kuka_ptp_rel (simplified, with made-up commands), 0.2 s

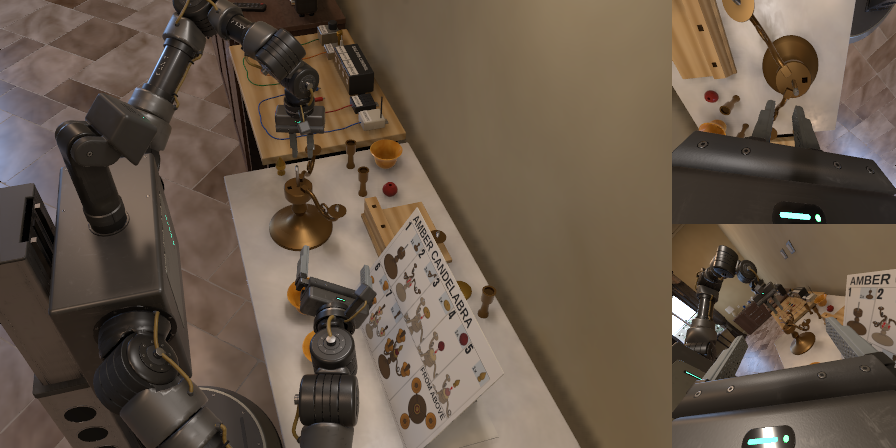R joints 46 47 -18 139 -49 4 -60, 426 -106 336, 25 97 -7, 87 -26 -42, 110. L joints 138 44 -124 117 -76 29 -131, 453 330 246, 0 -1 -100, -95 31 -1, 26. Torso joints 647. Base. Camera 251 -832 1215, 16 67 -72, 97 -24 -1

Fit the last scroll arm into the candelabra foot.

R: PTP_REL {A1 0.07, A2 0.07, A3 0.07, A4 0.13, A5 0.02, A6 0.01, A7 0.18}
L: PTP_REL {A1 -0.80, A2 -2.00, A3 0.62, A4 -1.91, A5 0.34, A6 0.36, A7 15.90}
